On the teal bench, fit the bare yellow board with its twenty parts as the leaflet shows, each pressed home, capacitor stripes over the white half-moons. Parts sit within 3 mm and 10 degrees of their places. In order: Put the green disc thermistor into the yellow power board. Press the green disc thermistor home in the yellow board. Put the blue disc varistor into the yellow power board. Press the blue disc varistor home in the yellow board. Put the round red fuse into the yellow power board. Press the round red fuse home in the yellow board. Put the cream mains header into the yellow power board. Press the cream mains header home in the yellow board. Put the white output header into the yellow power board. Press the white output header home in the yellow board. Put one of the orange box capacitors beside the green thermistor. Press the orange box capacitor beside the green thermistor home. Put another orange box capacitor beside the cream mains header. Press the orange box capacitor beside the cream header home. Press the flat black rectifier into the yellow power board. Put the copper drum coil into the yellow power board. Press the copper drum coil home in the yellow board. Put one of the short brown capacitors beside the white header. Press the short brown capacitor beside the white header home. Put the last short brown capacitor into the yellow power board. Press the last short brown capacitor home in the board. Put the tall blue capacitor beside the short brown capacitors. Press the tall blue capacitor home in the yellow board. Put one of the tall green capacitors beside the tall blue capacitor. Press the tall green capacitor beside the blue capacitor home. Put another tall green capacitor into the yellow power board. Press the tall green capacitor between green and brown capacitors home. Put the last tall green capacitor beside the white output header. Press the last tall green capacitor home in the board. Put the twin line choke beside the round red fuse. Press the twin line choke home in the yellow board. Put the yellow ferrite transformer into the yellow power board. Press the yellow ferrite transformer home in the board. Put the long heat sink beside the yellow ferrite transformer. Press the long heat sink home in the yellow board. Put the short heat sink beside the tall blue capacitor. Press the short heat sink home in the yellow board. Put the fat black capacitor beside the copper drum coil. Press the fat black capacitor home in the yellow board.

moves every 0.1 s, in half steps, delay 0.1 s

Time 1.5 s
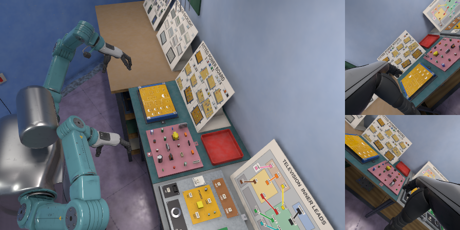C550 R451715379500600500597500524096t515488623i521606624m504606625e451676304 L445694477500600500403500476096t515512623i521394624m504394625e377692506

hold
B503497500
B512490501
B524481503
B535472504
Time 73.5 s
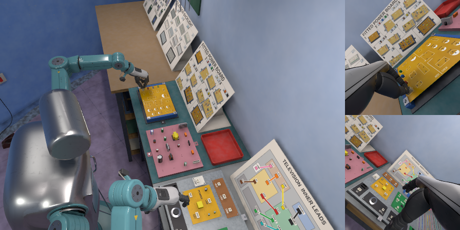C550 R503701321500600500596500527096t515488623i521606624m504606625e477686248 L469754512505600501404505472000t515459624i516448625m506457572e373706491

L499522502t501490497i502510497m500500497
L499526502t501489496i502511496m500500497
L499528502m500500497
Lm500500497
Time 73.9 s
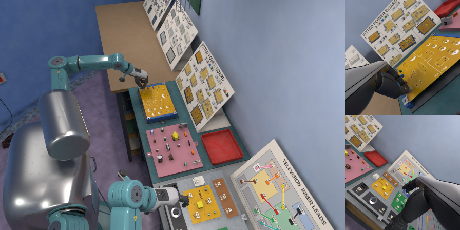C550 R503701320500600500596500527096t515488623i521606624m504606625e477686248 L469754512506600502404506472000t515458624i517448626m506457569e373706491

Lm500500497
Lm500500497
Lm500500497
L501518503m500499498
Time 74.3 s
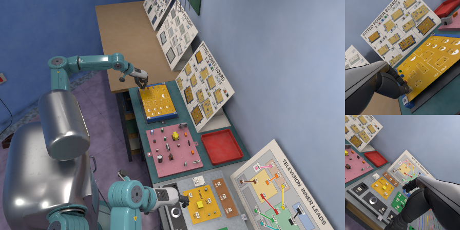C550 R503701320500600500596500527096t515488623i521606624m504606625e477686248 L469754512506600502404506472000t515458624i517448626m506456565e373706491

L501506503m500499498
L506492496t501493498i501508497m500499500
L510480485t500505500i499496500m500501504
L525474460t500519501i498482501m500502506
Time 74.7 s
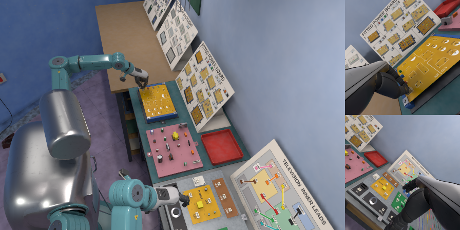C550 R503701321500600500596500527096t515488623i521606624m504606625e477686248 L470753511504600501404505472000t515458624i517448625m506455563e373706491

L541480430t500523501i499478500m500501509
L556490406t500518500m500500507
L566498391499500502500
L569500383
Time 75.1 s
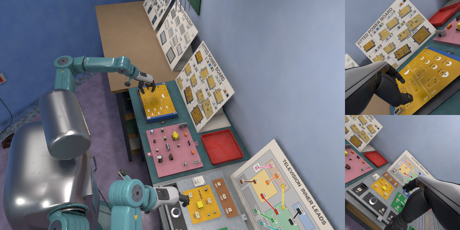C550 R503701321500600500596500527096t515488623i521606624m504606625e477686248 L479750496504600501404505472023t515480625i515427626m506457573e379707492

L570500382
L570500382e611510502
L570500382
L571500384
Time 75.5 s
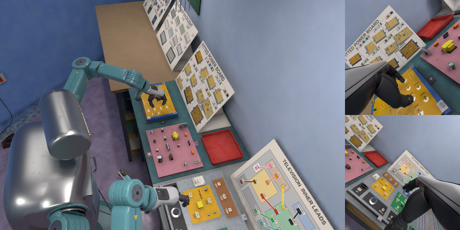C550 R503701321500600500596500527096t515488623i521606624m504606625e477686248 L494750471504600501404504472025t515481624i515426625m506457574e399710495

L569502383500498500500
L569502383
L570500382
L570500382500500500500e620498432
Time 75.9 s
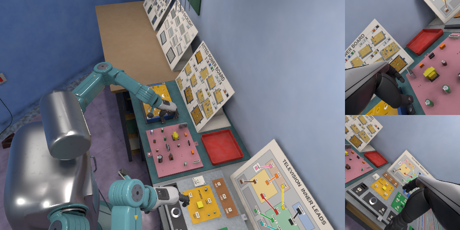C550 R503701321500600500596500527096t515488623i521606624m504606625e477686249 L509750447504600501404504471025t515481624i515426625m506457574e426712489

L570500382e612494422
L570500382500500500500e605496411
L570500382e596498403
L568500385e582496399
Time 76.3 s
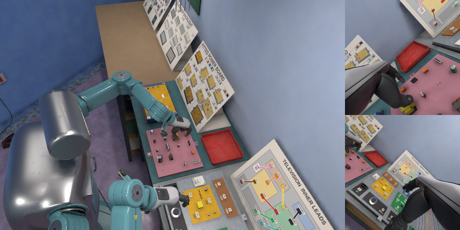C550 R503701321500600500596500527096t515488623i521606624m504606625e477686248 L524750422503600501404503471025t515481624i515426625m506457574e450712473

L566500391e570494397
L556502406
L543506427
L527506455498500499500
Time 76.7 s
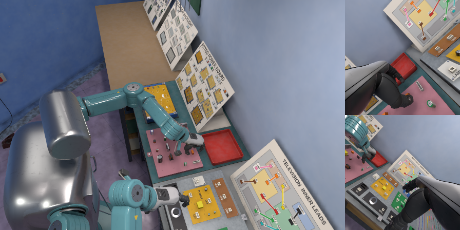C550 R503701321500600500596500527096t515488623i521606624m504606625e477686248 L537750400502600501404503471025t515481624i515426625m506457574e466711452

L512504481
hold
hold
L500500500
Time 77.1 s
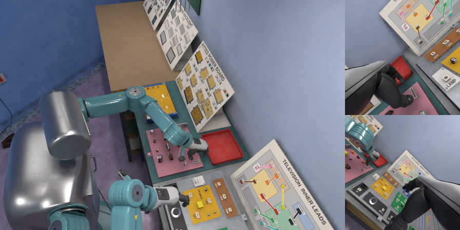C550 R503701321500600500596500527096t515488623i521606624m504606625e477686248 L539751396502600501404503470025t515481624i515426625m506457574e469711446

L500502500
L500518500
L500534500
L500542500
L500538500
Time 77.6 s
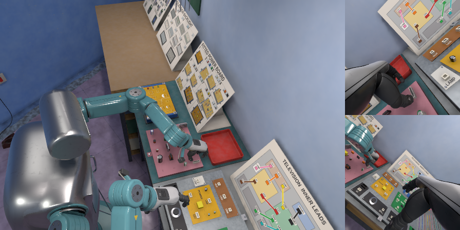C550 R503701321500600500596500527096t515488623i521606624m504606625e477686248 L540754396503600501404503471025t515481624i515426625m506457574e468713446

L500528500
L500522500
hold
L500504500
